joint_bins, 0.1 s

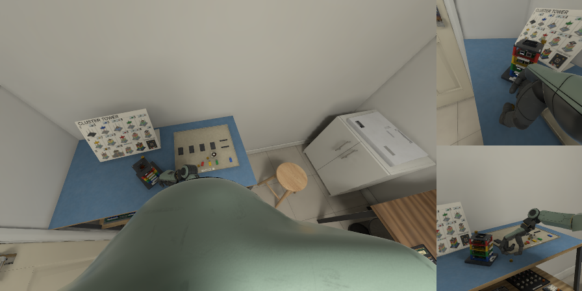R joints -13 -6 94 43 -70 -32, 405 252 39, -32 34 -88, 70 71 2, 14, tips 22 33 129, 23 80 130, 8 52 90, -14 48 80. Torso joints 826. Base. Camera 97 -14 941, 52 -11 -85, -20 -98 0

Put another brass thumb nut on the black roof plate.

129 129 122 129 130 124 31 128 128 128 128 128 128 128 128 128 128 128 128 128 128 128 128
